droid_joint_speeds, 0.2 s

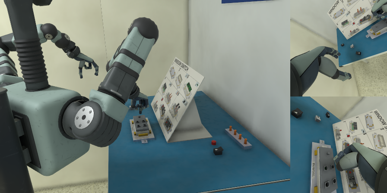R joints 137 6 53 118 54 8 18, 472 -36 81, 1 0 -100, 100 -1 1, 0, tips 24 44 70, 14 45 106, 5 37 69, -9 34 61. L joints 157 58 54 115 65 -18 -51, 458 256 228, 0 0 -100, -94 35 0, 64, tips 12 -1 105, 20 -77 105, 5 -77 105, -8 -33 56. Torso joints 664. Base. Camera -290 -644 517, 75 56 -35, 58 -81 -6

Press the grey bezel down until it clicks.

[0.00, 0.00, 0.00, 0.00, 0.00, 0.00, 0.00, 1.00, 0.000, -0.004, -0.001, 0.004, -0.017, -0.002, -0.001, 0.002, -0.010, 0.000, 0.000, 0.000, 0.00, 0.00, 0.00, 0.00, 0.00, 0.00, 0.00, 0.20, 0.000, 0.000, 0.000, 0.000, 0.000, 0.000, 0.000, 0.000, 0.000, 0.000, 0.000, 0.000, 0.000, 0.000, 0.000, 0.00]
